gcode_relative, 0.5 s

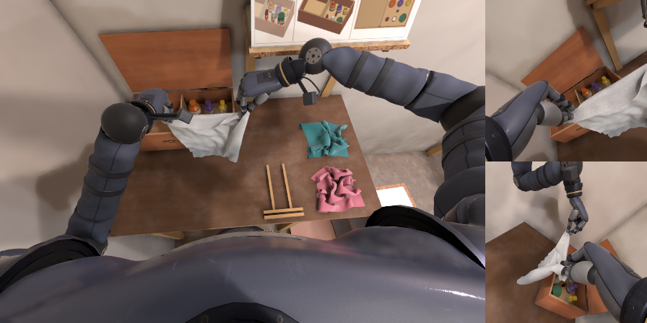R 481 -53 312, 2 27 -96, 4 96 28, 0, tips 18 50 124, 27 54 127, 5 39 119, -10 42 56, -22 41 51. L 483 167 312, 21 0 -98, -98 1 -21, 0, tips 14 -38 126, 24 -50 126, 6 -53 126, -10 -43 56, -22 -42 51. Base. Head -6 66. Camera 110 -6 782, 41 -4 -91, -10 -100 0

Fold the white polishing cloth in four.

T1 G91 G1 X-0.8 Y0.0 Z-0.2 A-0.6 B-0.9 C2.6 S0.0
T2 G91 G1 X-0.3 Y-0.1 Z-0.4
